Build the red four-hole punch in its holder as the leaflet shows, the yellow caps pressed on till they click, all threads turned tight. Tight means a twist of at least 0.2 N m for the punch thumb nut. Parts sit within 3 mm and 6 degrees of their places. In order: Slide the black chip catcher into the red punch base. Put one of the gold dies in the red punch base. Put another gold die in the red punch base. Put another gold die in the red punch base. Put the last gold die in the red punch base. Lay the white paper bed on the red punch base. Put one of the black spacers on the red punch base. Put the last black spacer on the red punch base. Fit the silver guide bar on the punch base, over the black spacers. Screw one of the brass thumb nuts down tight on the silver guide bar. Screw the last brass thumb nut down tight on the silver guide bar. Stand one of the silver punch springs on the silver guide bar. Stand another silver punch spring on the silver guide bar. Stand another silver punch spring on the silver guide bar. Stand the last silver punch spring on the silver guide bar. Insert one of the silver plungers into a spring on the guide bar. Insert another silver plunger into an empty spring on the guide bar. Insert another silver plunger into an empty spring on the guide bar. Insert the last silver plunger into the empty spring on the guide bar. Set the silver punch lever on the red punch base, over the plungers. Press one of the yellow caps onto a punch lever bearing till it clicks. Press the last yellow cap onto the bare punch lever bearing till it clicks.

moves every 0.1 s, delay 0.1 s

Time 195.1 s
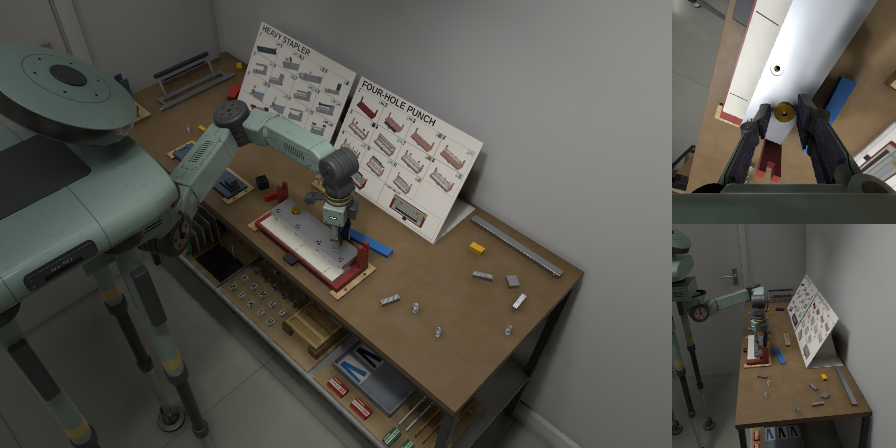C547 R500781500500600500531500595034e434735559

R499480501
R493475508500496500493
R484478519500489500500e472476506
R477485529500483500500e458475509
R474490532500481500500e456485509
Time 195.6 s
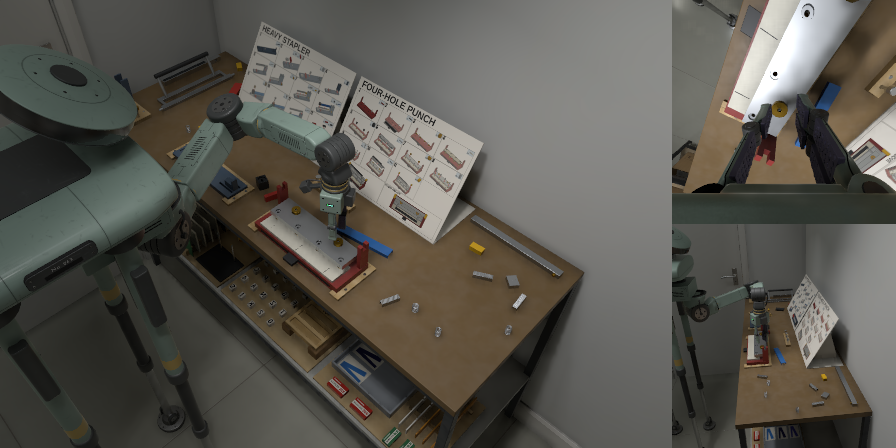C547 R497772504500600500524500597028e428728560

R473494532500482500500
R473495534500481500500
R473495534500481501500
R473495533500481501500
R473495532500481501500
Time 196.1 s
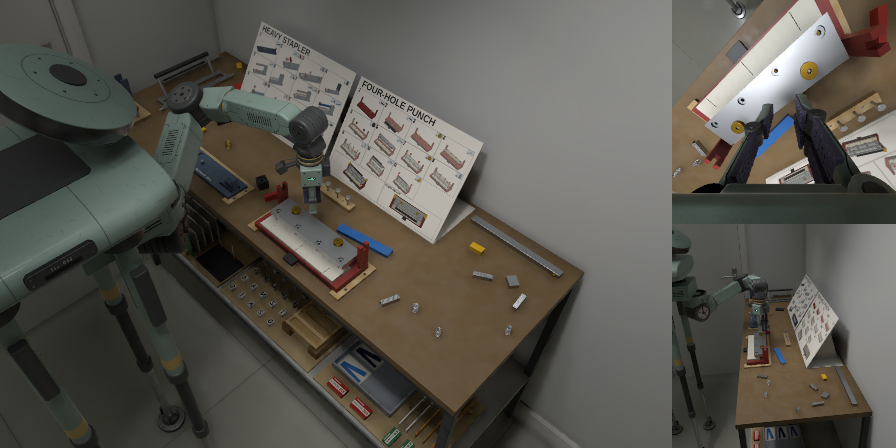C547 R482768522501600500488500599027e404724564

R473494533500481501500e459495497
R473494533500481500500e456482490
R473494533501481500500e457482488
R474495532501482501500e465491490
R474495532500482501500
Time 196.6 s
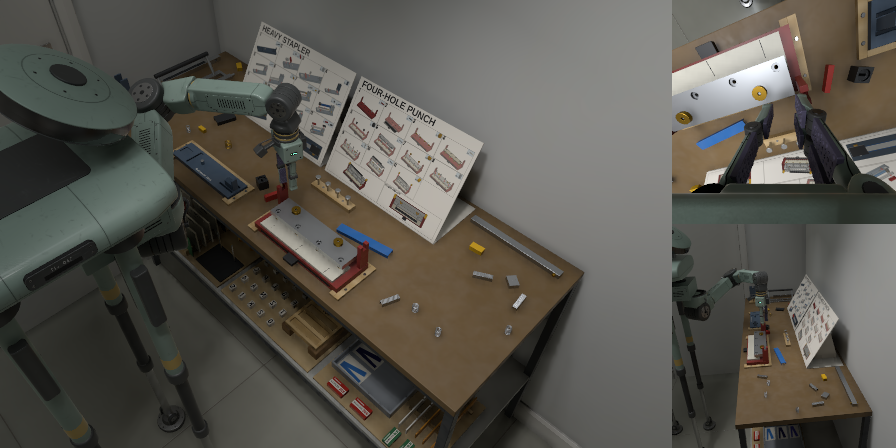C547 R467764540501600500453500588027e380720561

R473495533500481500500
R473494533500481500500
R474494532500482501500
R474495533501481501500
R473495533501481500500
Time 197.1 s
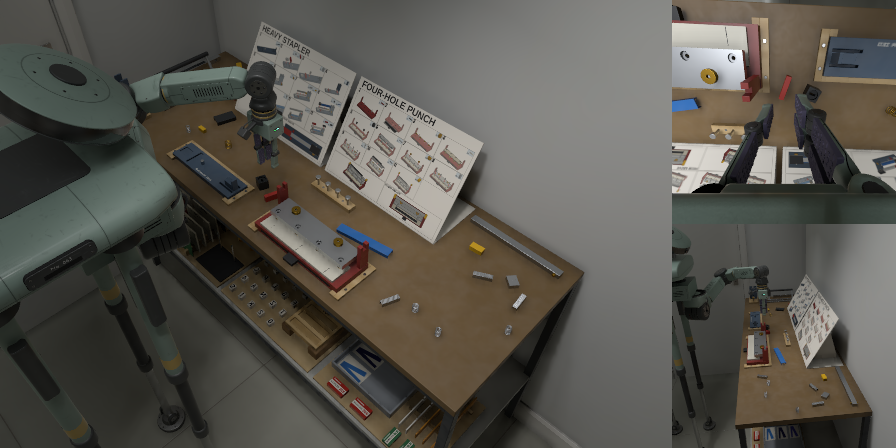C547 R452761558500600499425501566027e364720556

R473495532501482500500e480496488
R473494533500481500500e482495488
R474494532500481500500
R473495533501481500500
R473495533501481500500
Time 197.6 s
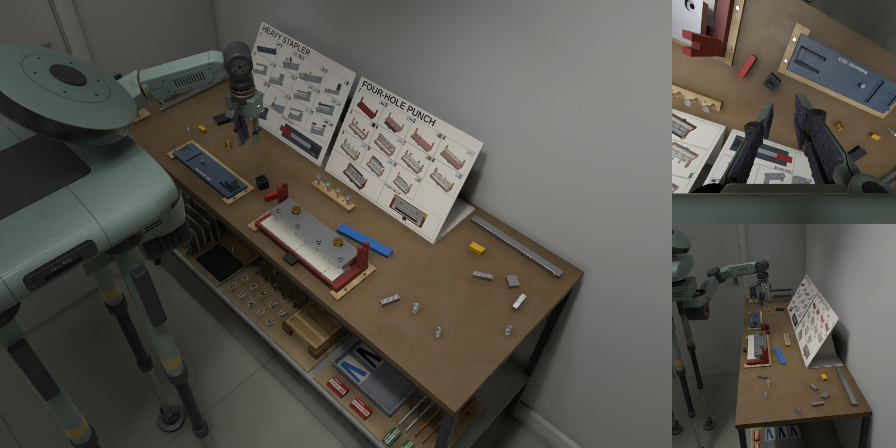C547 R438758576501600500406501535027e353718550

R473495533501481500500
R474494533501481500500
R474494533501481500500
R474495532501482500500
R473495532502482500500
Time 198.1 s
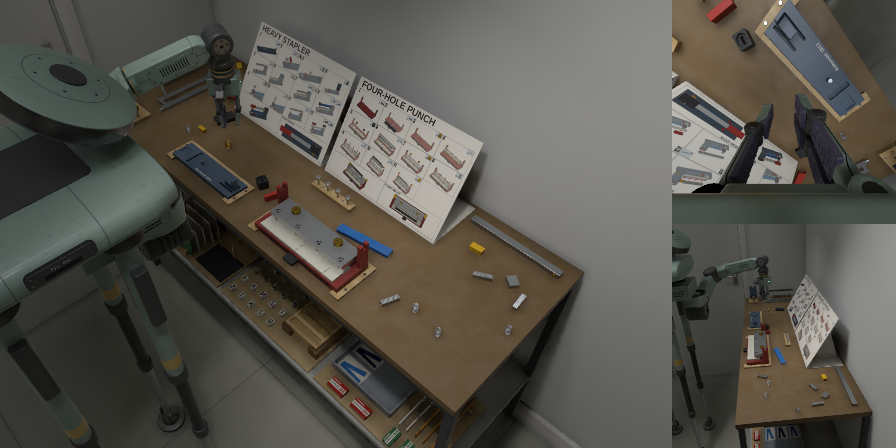C547 R423755594501600501400501499027e349717546

R473494533502481500500
R473494533501481500500
R474495533501482500500
R474495533501481500500
R473495533501481499500
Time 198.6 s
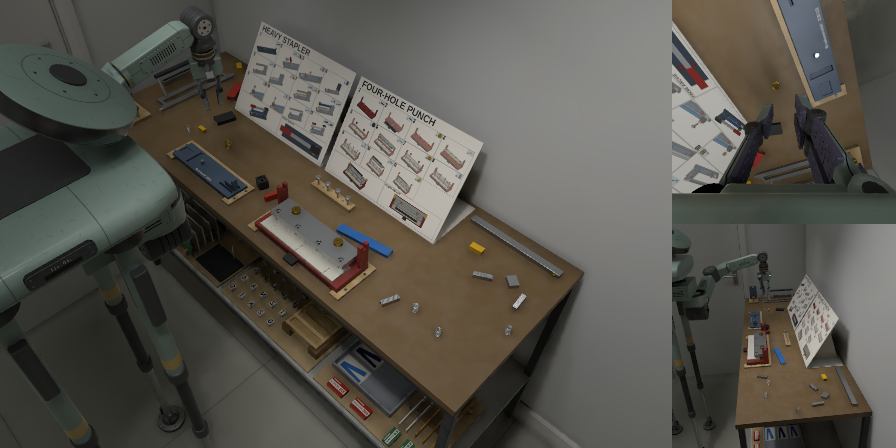C547 R408752612501600502407502465027e349716546

R473495533502481499500
R473495533502481500500
R475494533501481500500
R474494534501481500500
R474495533502481500500
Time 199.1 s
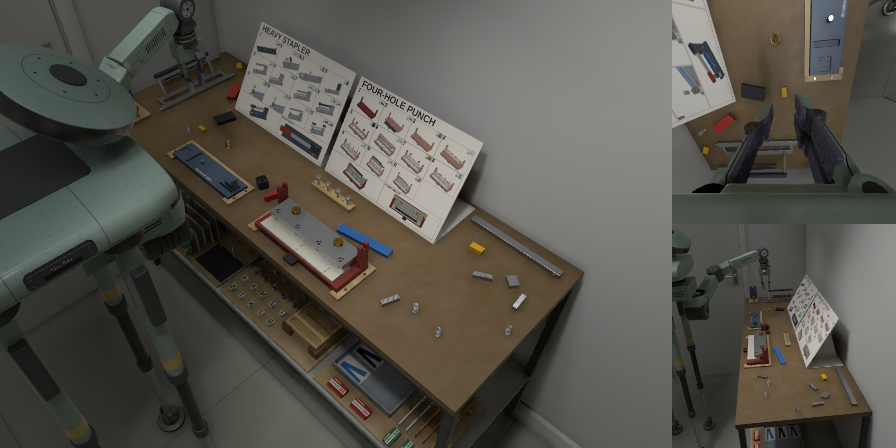C547 R393749630501600503426503433027e356715550

R475495533502482500500
R480499526500486501500
R489508515497491501500
R496510507496496501500
R499506503
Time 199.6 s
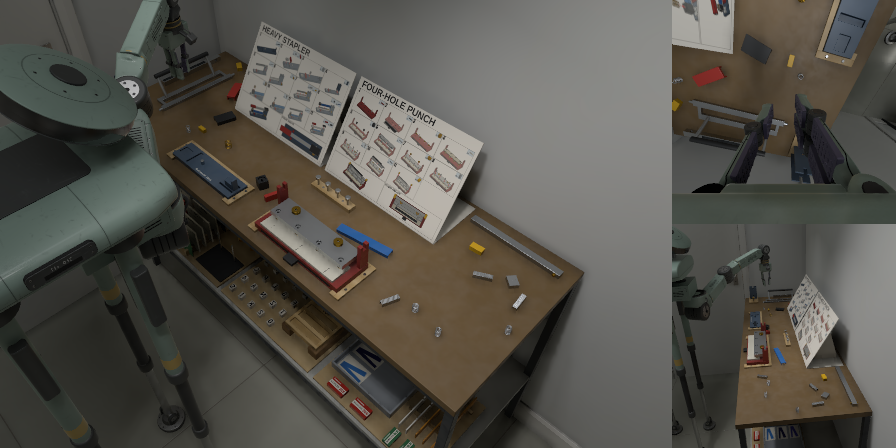C547 R381749645501600502448502415027e373716558

hold
hold
hold
R500507498500496500500
R500514495500492500500
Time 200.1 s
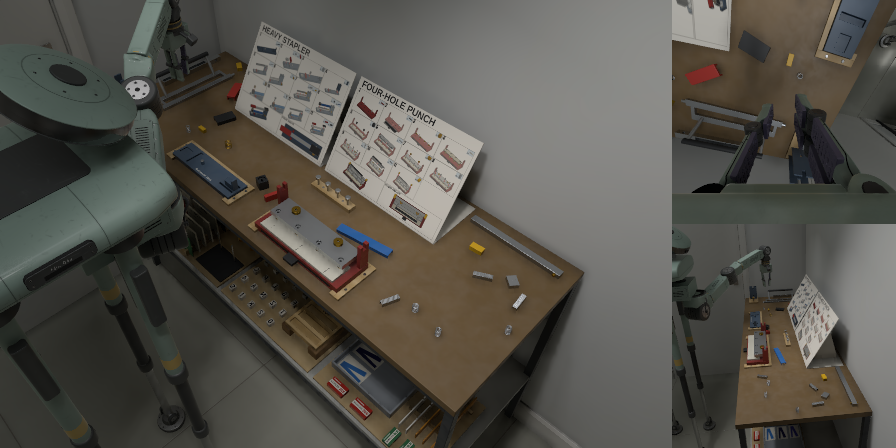C547 R381750645500600500449500414027e377717559

R499521491500488500500
R500525488500485500500
R499528488500483500500
R500528488500483499500
R500529488500483499500
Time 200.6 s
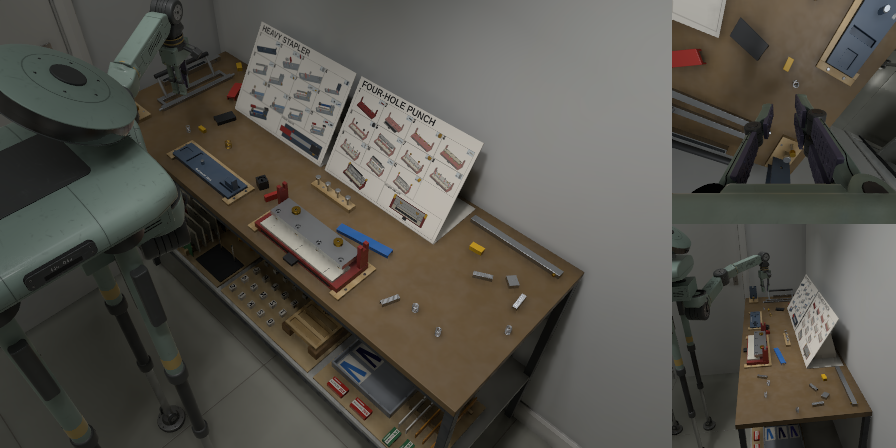C547 R380762641499600500471500404027e360721555

R499530488500483499500
R499535490500487500500
R499539493499491500500
R500534497499495499500
R500526499
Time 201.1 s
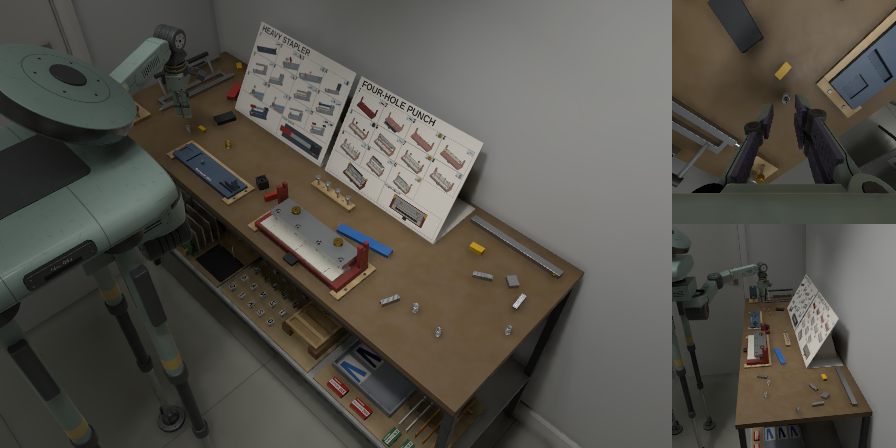C547 R380780635499600500497500400027e349729551

R500513500
hold
hold
hold
R498505499
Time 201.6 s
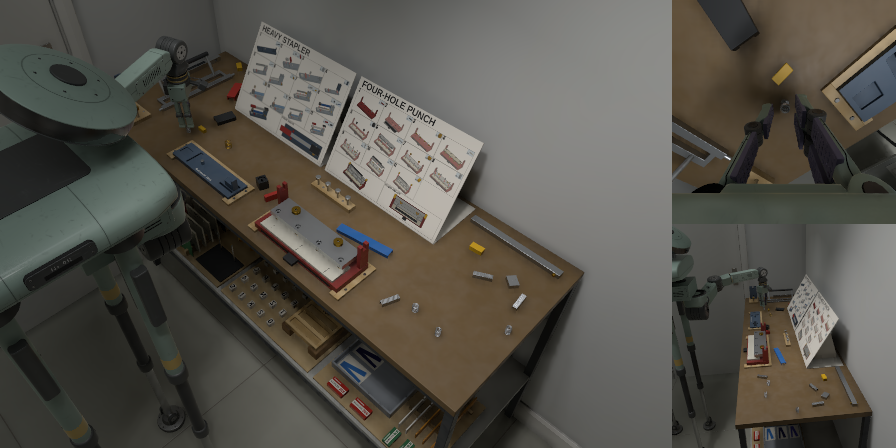C547 R380787635500600500499500400027e348733550

R497510498
R498512499
R499510500
R500506500
hold
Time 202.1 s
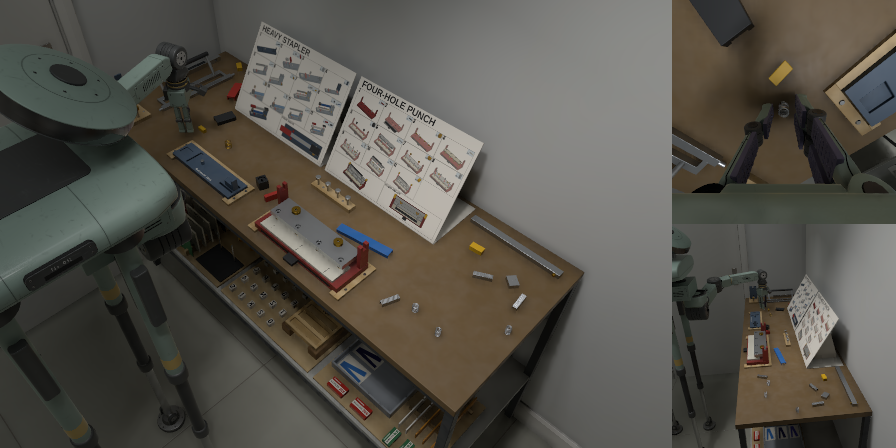C547 R379792634500600500499500400027e347735550

hold
R500500500500500500473
hold
hold
hold
hold
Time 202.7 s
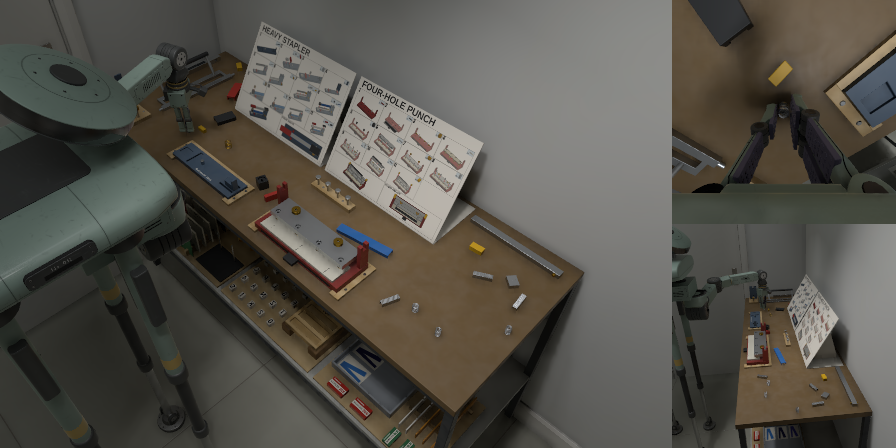C547 R379792634500600500499500400012e347735550

hold
hold
hold
R500489500
R500477500
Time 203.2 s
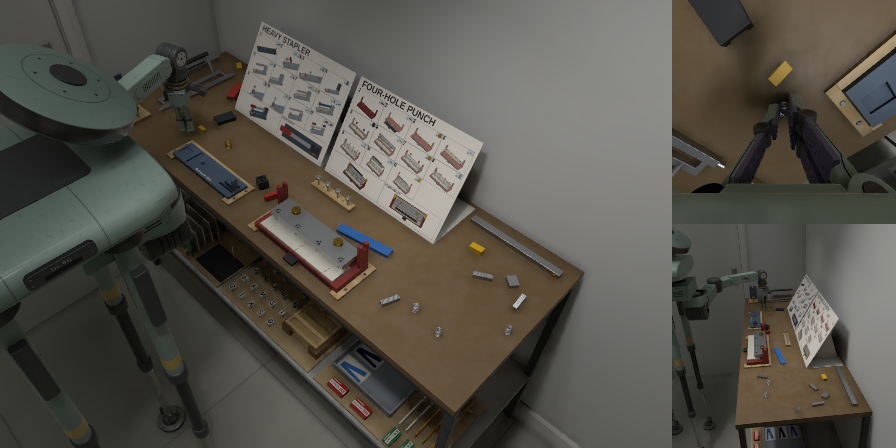C547 R379792634500600500499500400011e347735550

R500466500
R500462500
R500466500
R500477500
R500488500
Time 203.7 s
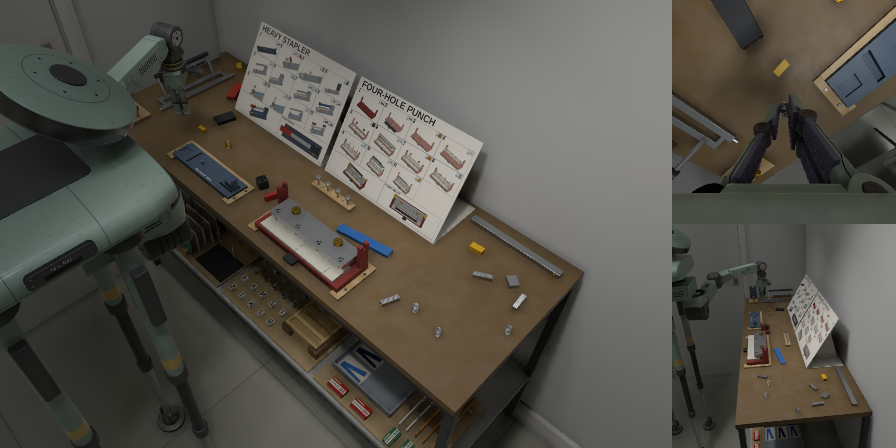C547 R379775634500600500499500400011e349727550

R500497500
hold
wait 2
B500496500
B500489500
B500481500
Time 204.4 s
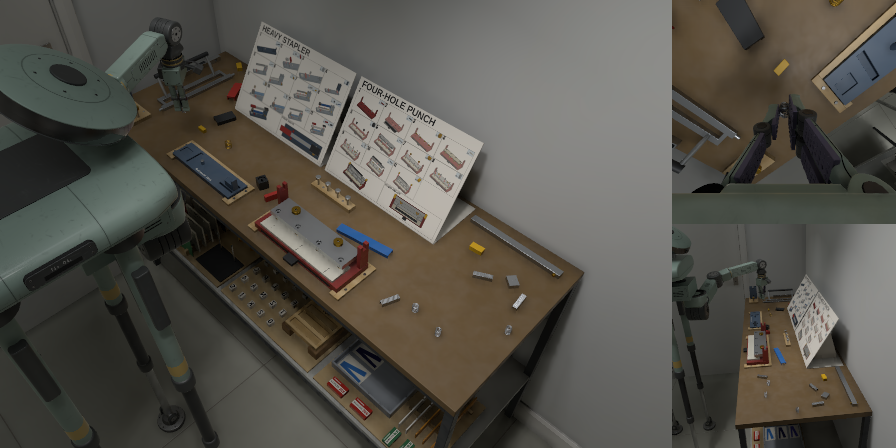C547 R379773634500600500499500400011e350726550

B501474500
B501468500
B501464500
B500463500
R500500500 B500462500
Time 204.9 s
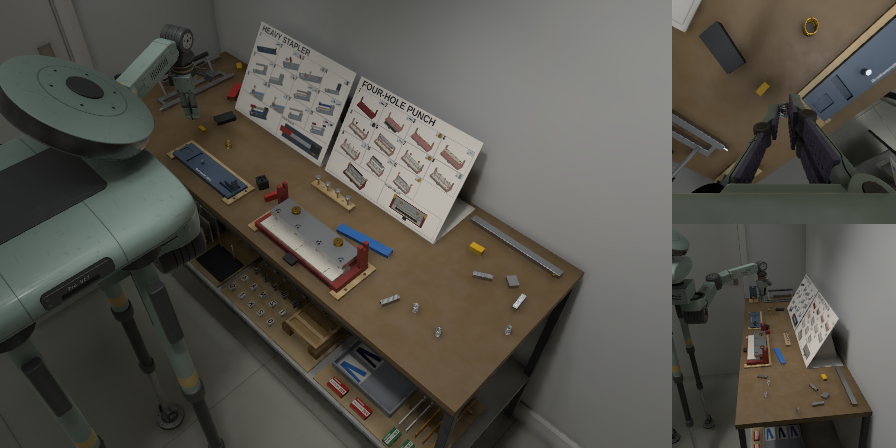C547 R390773624500600500499500400011e361726539

B500464500
B501466500
B501470500
B501476500
B500483500
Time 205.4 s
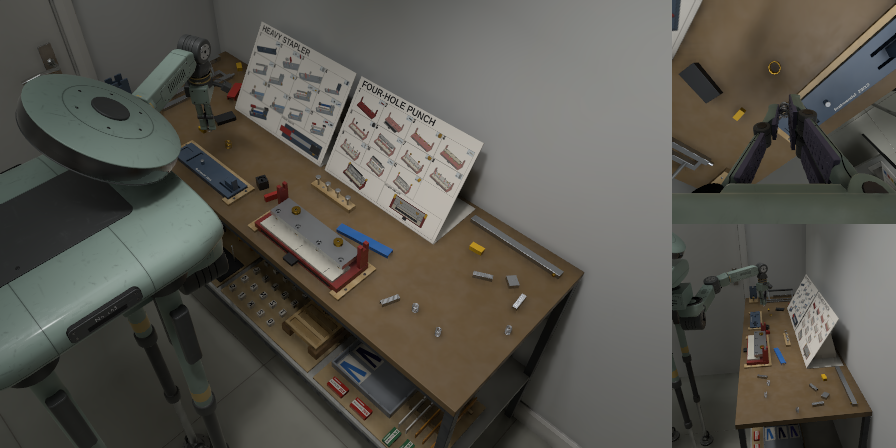C547 R404773610500600500499500400011e375726525

B500491500
hold
hold
hold
hold
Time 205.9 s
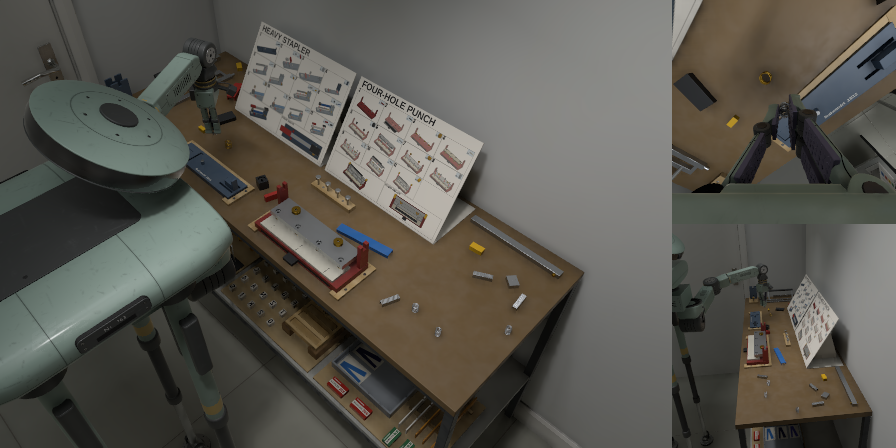C547 R407773607500600500499500400011e378726522

hold
hold
R505500488500502500500
R511499474500504500500
R516499462500505500500
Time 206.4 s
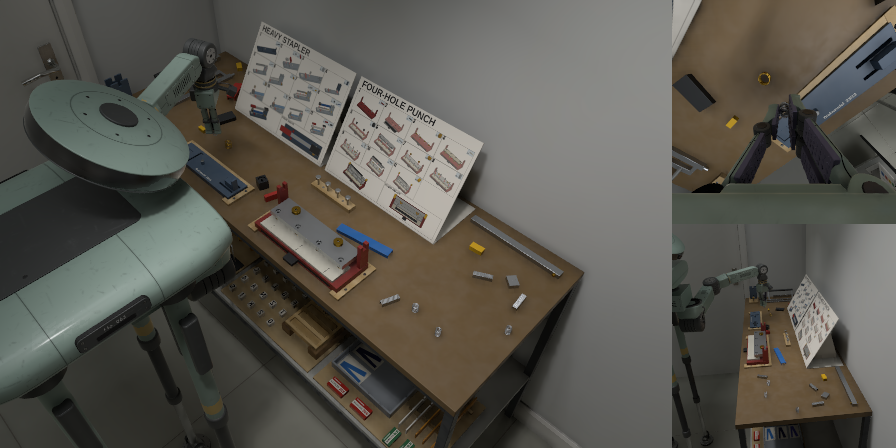C547 R408773605500600500497500400011e376725521

R520499454499506499500
R521499450499506499500
R521499450499506500500
R522499450499507500500
R522499449499507499500
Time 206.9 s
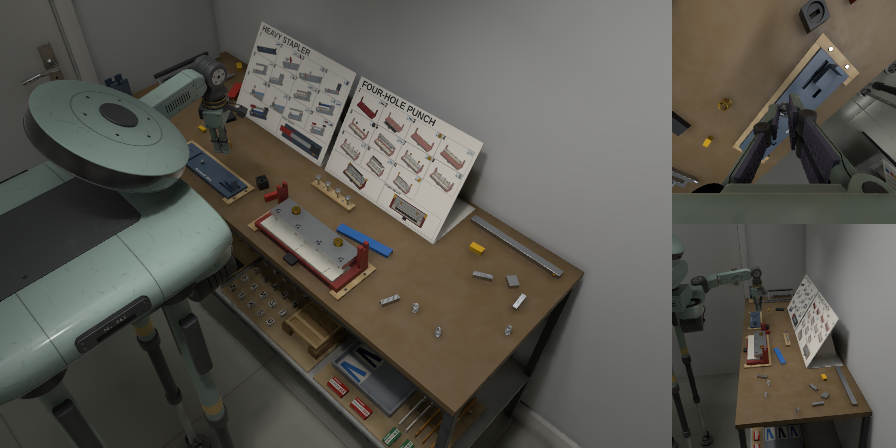C547 R419772580500600501486501401011e364723509

R521499449498507499500
R522499449498507500500
R524499450499507500500
R526499450499507500500
R530499453499507499500
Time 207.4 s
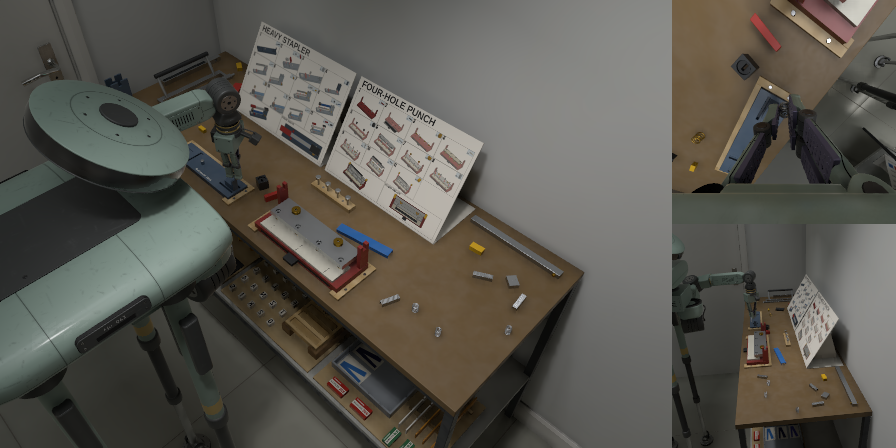C547 R431772553500600501473501404011e357721501

R534499458499507499500
R538499461499507500500
R541498465499507500500
R546498468499508499500
R547498471499507499500
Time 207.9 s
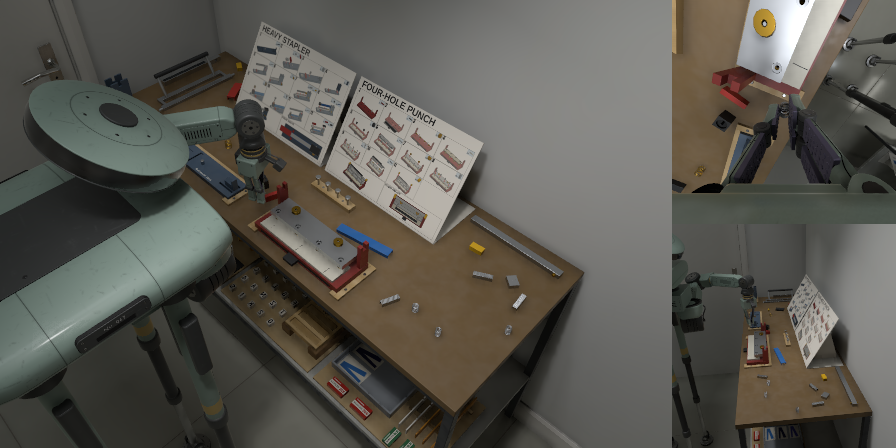C547 R450771530500600501460501408011e363716506

R548499473499507499500e540502535
R545501475499507499500e541506534
R529510484e526504520
R513517492500502500500e513505510
R504513498
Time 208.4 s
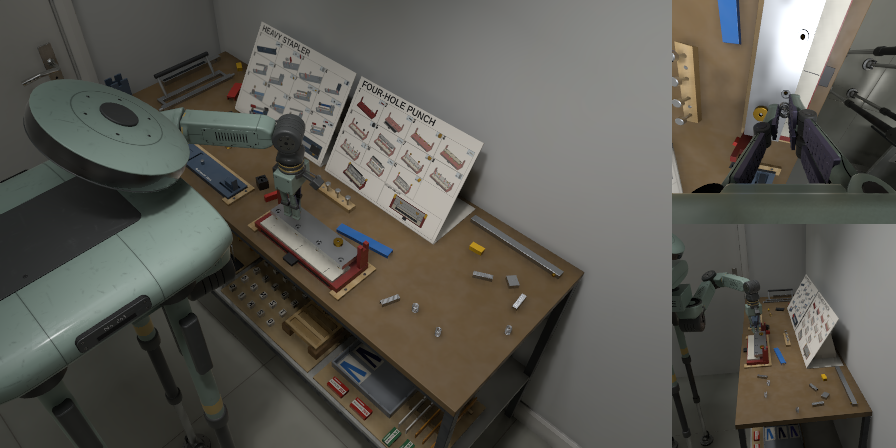C547 R473773517500600500450500413011e383715521

hold
hold
hold
R499504499500500499500
R499508499
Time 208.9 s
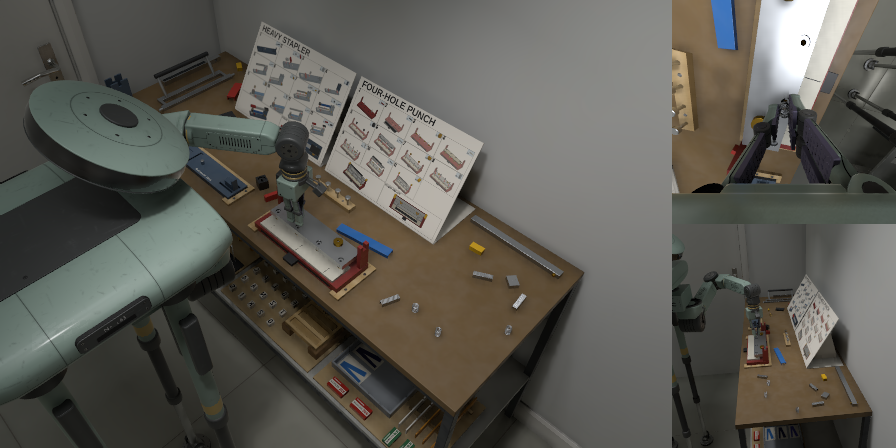C547 R474776516500600500449501414011e384716522

R500509499
R500508500
R500504500
hold
hold
R500501500500500500511
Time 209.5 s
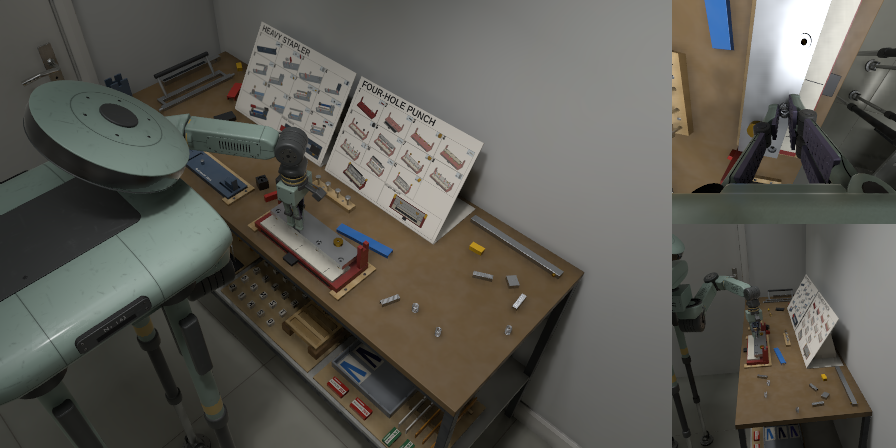C547 R474779516501600500449501414011e383718523

hold
hold
hold
R500492500
R500480500
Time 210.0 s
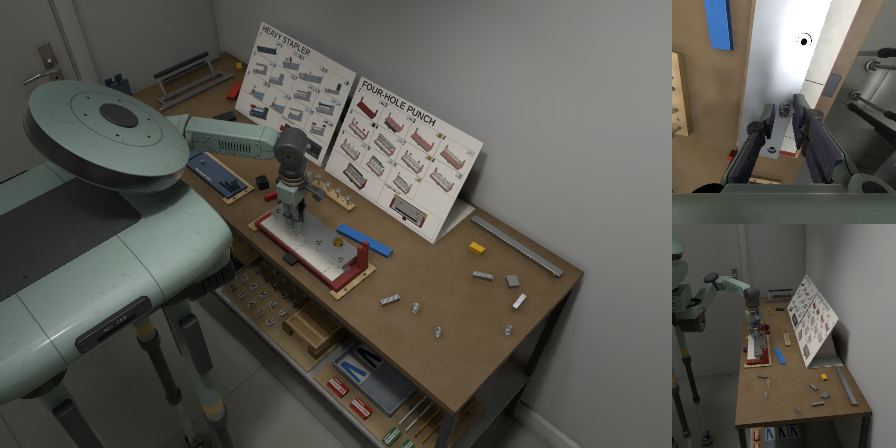C547 R474780516501600500449501414022e383718523

R505470497500500500505
R516464491500501500500
R529471483500502501500e536493516
R541485476500502501500e550497522
R547495473500503500500e558501522
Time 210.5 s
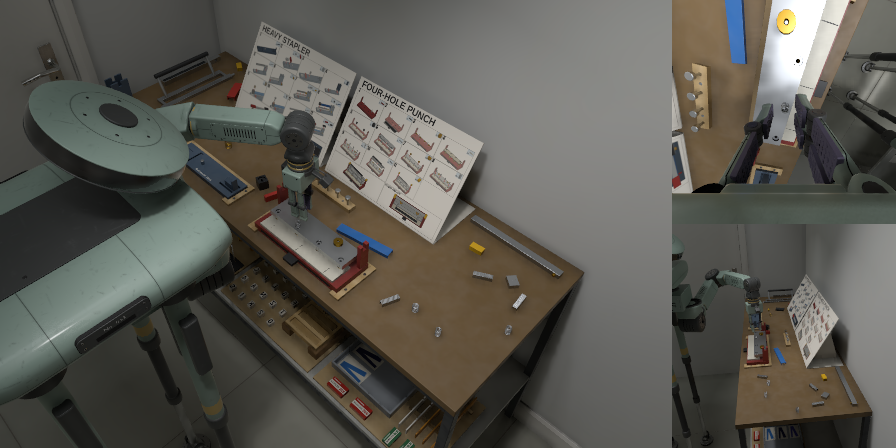C547 R480765512501600501448501415027e391713525

R549498472500503500500e562504519
R547498473500503500500
R548498471500503499500e559494504
R547498472500502499500e559506504
R547498472500503499500e560508500
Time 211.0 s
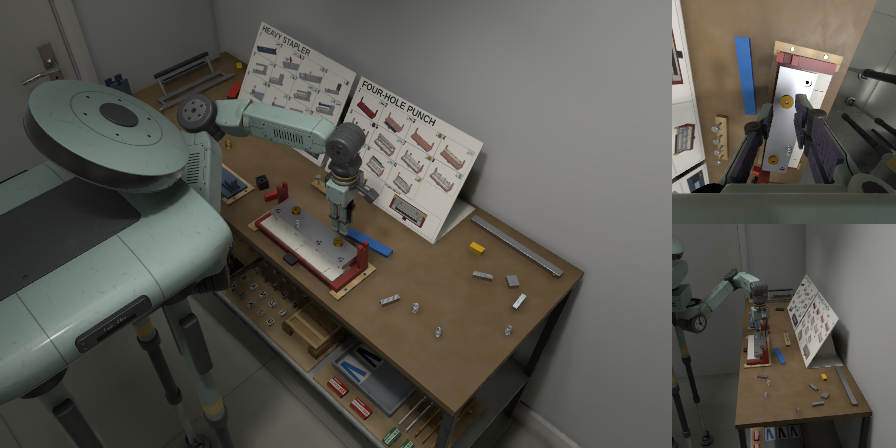C547 R506763497500600501443501418027e424711532

R548499472500503499500
R548500472500503499500
R547501472500503499500
R547503473500503499500
R549505472500503499500
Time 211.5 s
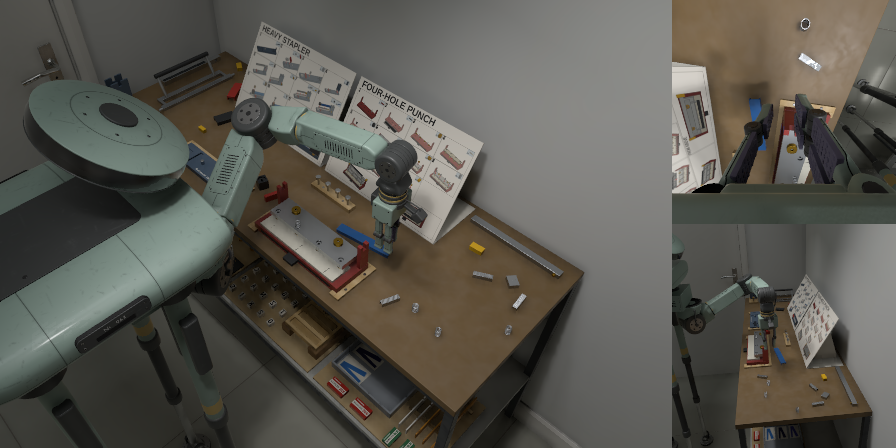C547 R532762482500600501439501421027e455712528

R548507473500503499500
R546508474500503499500
R547510473500503499500
R547511473500503499500
R548511472
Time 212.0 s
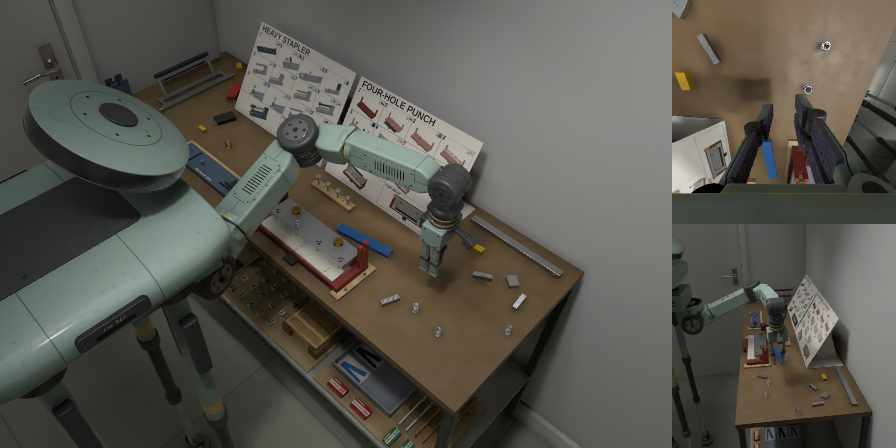C547 R558766467500600501435500424027e482714513

R547510473500502499500
R547511473500503499500
R547511474500503498500
R547511474500503498500
R543516477500503499500
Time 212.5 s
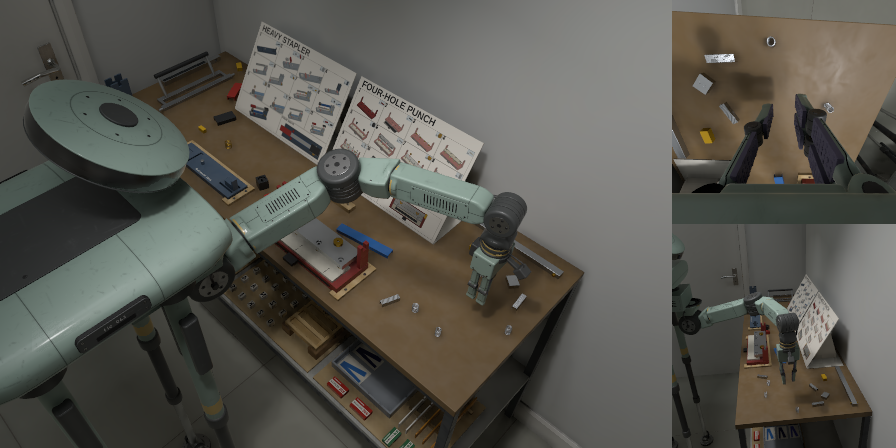C547 R584772451499600500431499427027e504721490

R536525480500502499500
R525531487501502498500
R512530495
R504521501
R501509502
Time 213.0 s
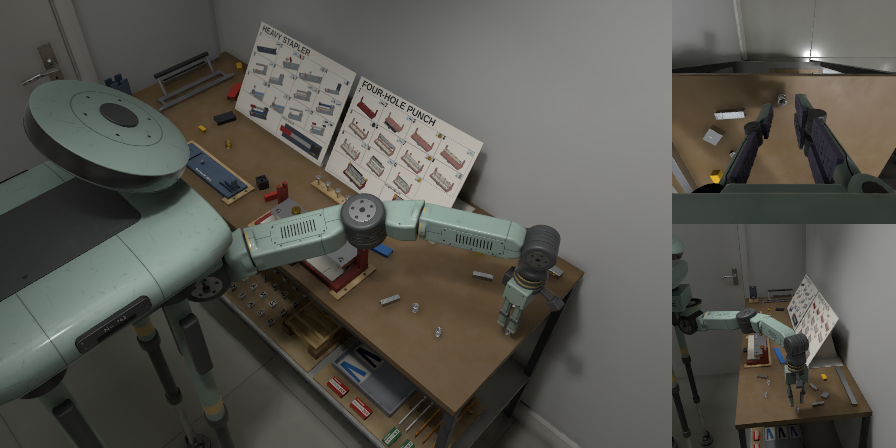C547 R600785442500600500429500430027e514731468

R500502501
hold
hold
R500505501
R500511501
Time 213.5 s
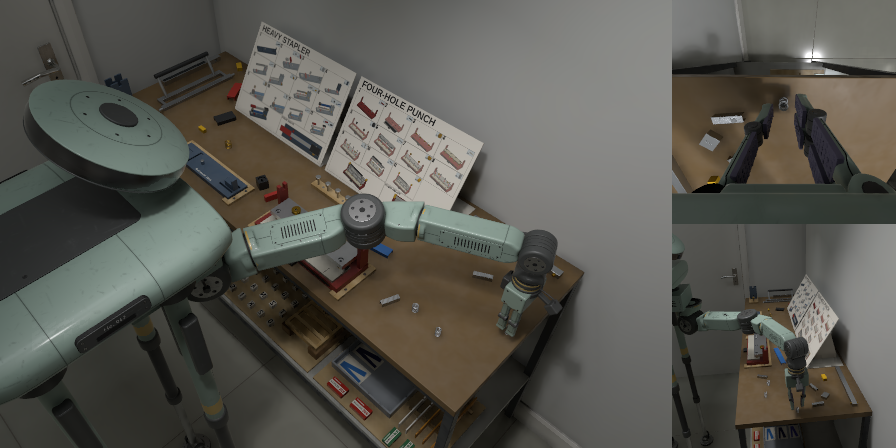C547 R600787442500600500429501430027e514732469

R500513500499499501500
R500510500
R500506500500500500500
hold
hold
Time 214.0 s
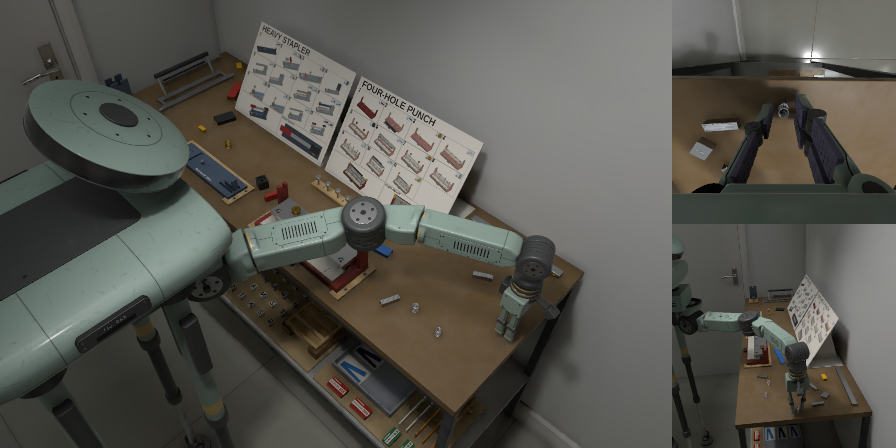C547 R600792442500600500429500430027e514735470

hold
R500500500500500500472
hold
hold
hold
hold
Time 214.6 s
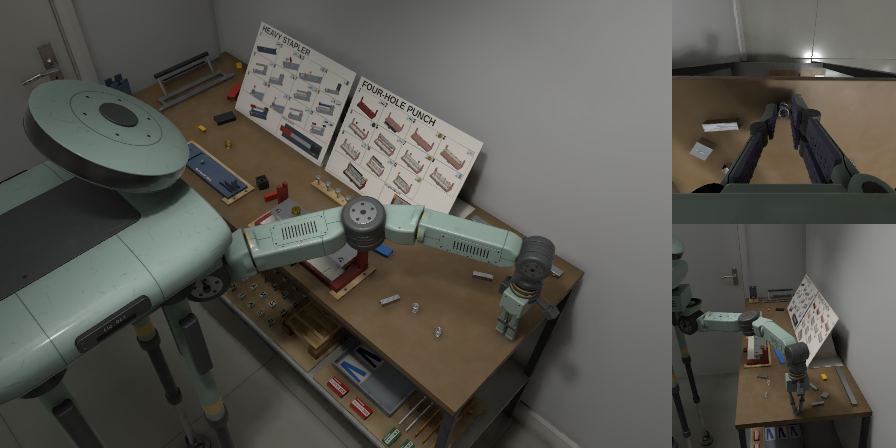C547 R600792442500600500429500430014e514734470

hold
hold
hold
hold
hold
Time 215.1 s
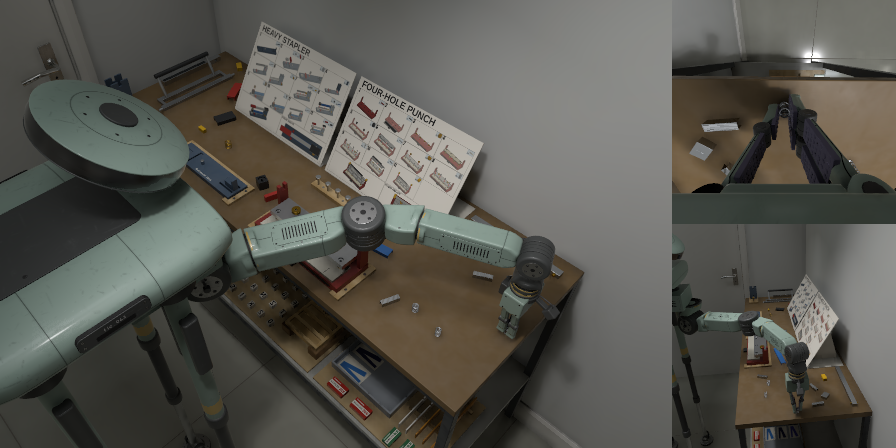C547 R600792442500600500429500430011e514735470

R500488500
R499474500
R496462502
R491458504
R478465511
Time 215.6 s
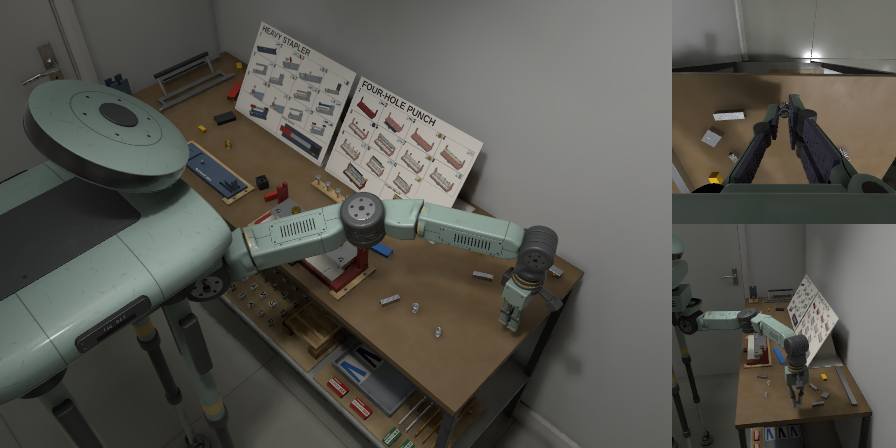C547 R600782443500600500429500430011e513730470

R463477517e477476550
R456488521
R453493522
R452495521
R452495522
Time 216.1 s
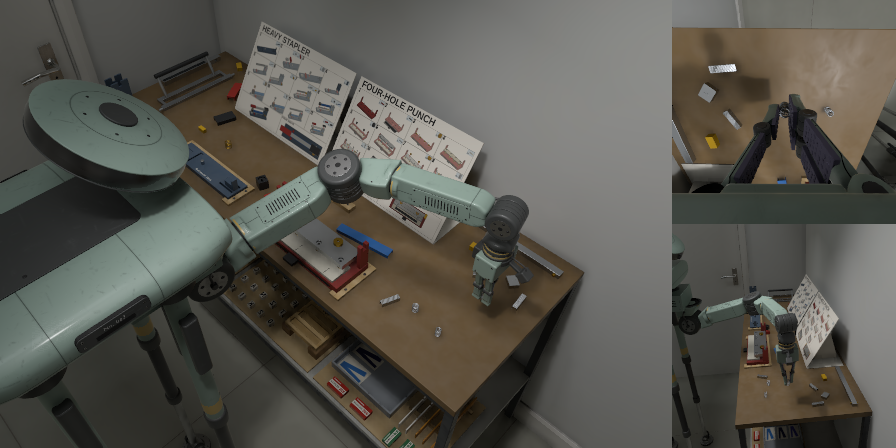C547 R581770452501600500429501430011e500718494

R453495522
R453496522
R452496521500500501500e463499533
R452495521e464507532
R453495522e461506530
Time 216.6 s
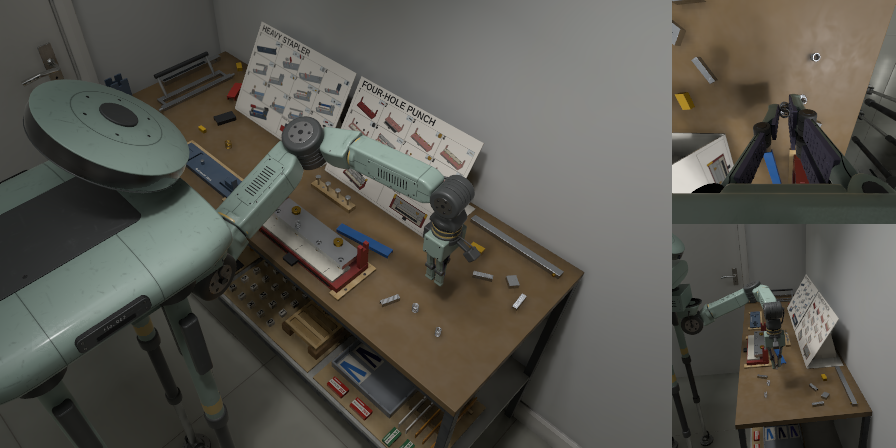C547 R555768463501600500429501430011e480714514

R453495523e459502526
R453495521
R453496521
R452496522
R453495521
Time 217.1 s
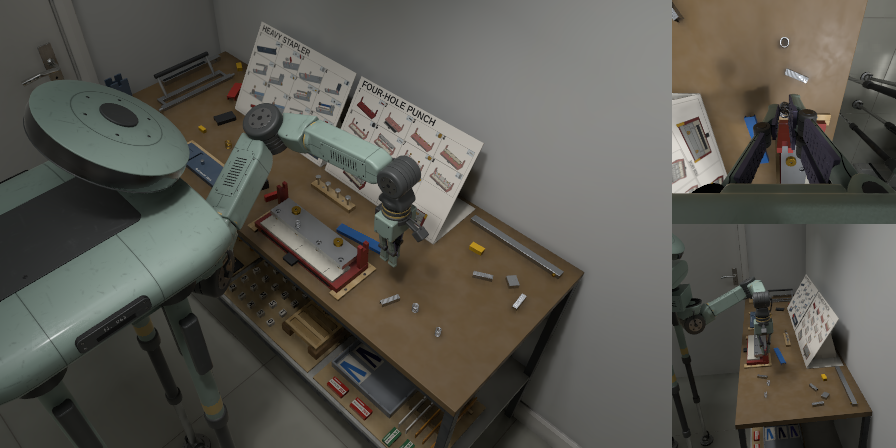C547 R529765475501600501429501430011e456715529

R454495522500500501500
R456498521e449501508
R464513516e457504505
R475528511
R488532506
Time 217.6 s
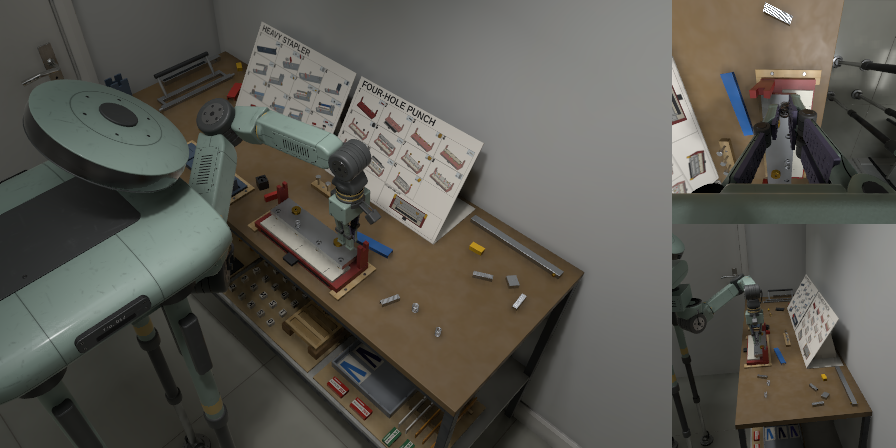C547 R505765486501600501429501430011e429717534

R497525502
R499514500
hold
hold
hold
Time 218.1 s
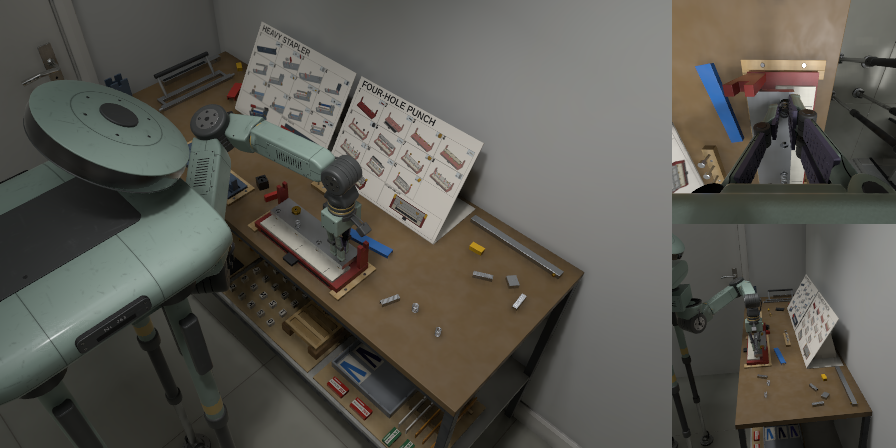C547 R502776487500600500429501430011e426722536

R500504500
R500508500
R500509499
R500507499
R500504500
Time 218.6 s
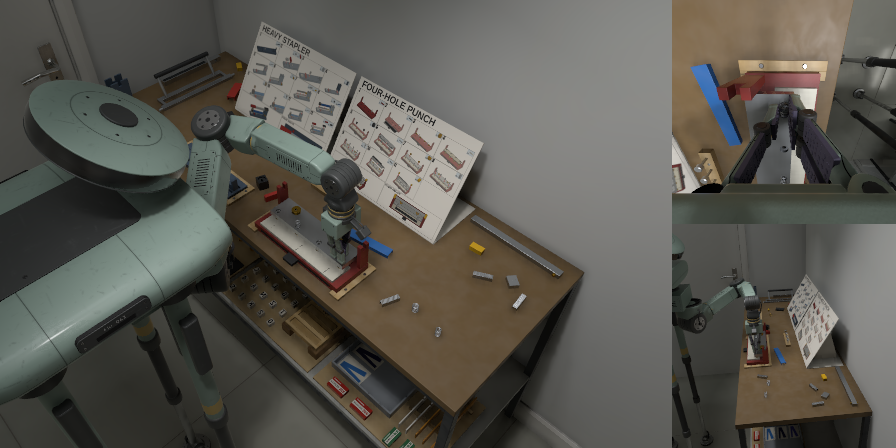C547 R502779487501600500429501430011e426723536

hold
R500501501
hold
R500501501500500500511
hold
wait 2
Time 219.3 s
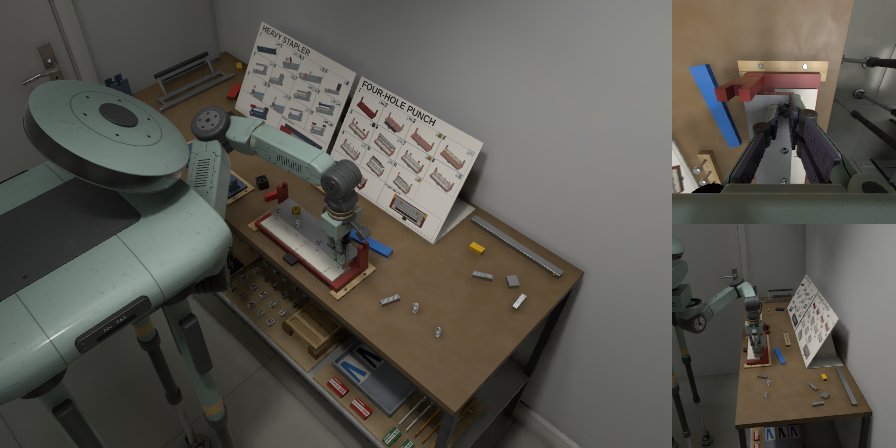C547 R502779487501600500429500430015e426723536

hold
hold
R500498500
R500487500
R502474499501500500505
